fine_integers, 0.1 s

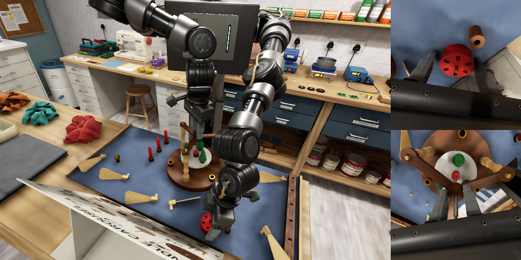R 452 -5 181, 0 0 -100, -81 -59 0, 27. L 679 62 28, 3 -26 -97, 100 10 0, 70. Camera 990 40 587, -80 -8 -59, -12 99 3
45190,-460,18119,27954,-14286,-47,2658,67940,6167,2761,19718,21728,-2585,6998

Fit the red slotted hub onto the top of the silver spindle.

45185,-463,18110,27948,-14285,-55,1559,68017,6133,2779,19715,21733,-2577,4398
